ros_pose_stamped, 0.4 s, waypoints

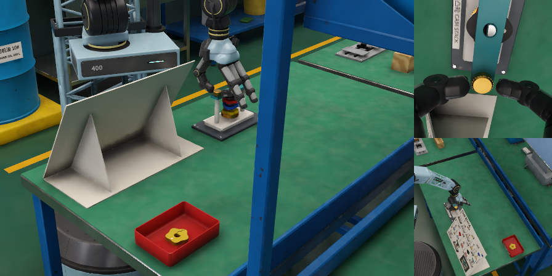R 487 253 976, 2 0 -100, 85 52 2, 31, tips 0 -28 157, 30 112 167, 0 26 160, -30 116 164. Base. Camera 1905 -309 1640, -83 31 -47, 34 94 2
pose: {position: {x: 0.4867, y: 0.2534, z: 0.9764}, orientation: {x: 0.487, y: 0.873, z: 0.007, w: 0.007}}
gripper: {position: 0.0305}
thumb: {thumb_x: 0.0000, thumb_y: -0.0280, thumb_z: 0.1572}
index: {index_x: 0.0303, index_y: 0.1118, index_z: 0.1675}
middle: {middle_x: 0.0000, middle_y: 0.0258, middle_z: 0.1596}
ring: {ring_x: -0.0303, ring_y: 0.1156, ring_z: 0.1643}
base: {forward: 0.0000, left: 0.0000, turn_left: 0.000}

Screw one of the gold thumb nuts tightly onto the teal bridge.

pose: {position: {x: 0.4861, y: 0.2555, z: 0.9753}, orientation: {x: 0.142, y: 0.990, z: 0.008, w: -0.001}}
gripper: {position: 0.0300}
thumb: {thumb_x: 0.0000, thumb_y: -0.0279, thumb_z: 0.1573}
index: {index_x: 0.0303, index_y: 0.1243, index_z: 0.1578}
middle: {middle_x: 0.0000, middle_y: 0.0260, middle_z: 0.1595}
ring: {ring_x: -0.0303, ring_y: 0.1247, ring_z: 0.1570}
base: {forward: 0.0001, left: 0.0000, turn_left: 0.000}
